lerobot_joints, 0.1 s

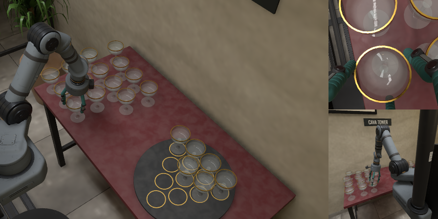R joints -55 49 31 126 29 30 26, 451 235 110, 0 26 -97, 87 47 13, 90. Torso joints 712. Base. Camera -74 -862 1416, 48 46 -75, 76 -65 8
{"j1.pos": -54.6, "j2.pos": 48.6, "j3.pos": 31.0, "j4.pos": 126.1, "j5.pos": 28.6, "j6.pos": 29.5, "j7.pos": 26.0, "grip.pos": 71, "t1.pos": 711.8, "forward.pos": 0.0, "left.pos": 0.0, "turn_left.pos": 0.0}

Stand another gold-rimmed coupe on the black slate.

{"j1.pos": -54.4, "j2.pos": 48.4, "j3.pos": 30.6, "j4.pos": 126.2, "j5.pos": 28.0, "j6.pos": 29.9, "j7.pos": 26.5, "grip.pos": 61, "t1.pos": 711.8, "forward.pos": 0.0, "left.pos": 0.2, "turn_left.pos": 0.0}
